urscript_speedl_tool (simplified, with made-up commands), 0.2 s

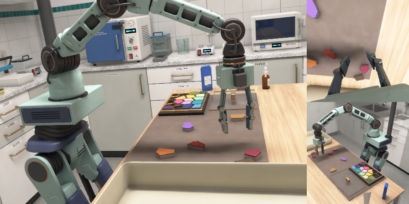R 212 363 926, 0 100 0, 99 0 12, 64. Base. Camera 447, -3 27 96, 99 12 0

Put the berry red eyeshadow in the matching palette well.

speedl(in_tool([-0.207, 0.018, 0.026, 0.00, 0.00, 0.07]), a=5)
rq_move(137)
set_base([0.000, 0.000, 0.00])
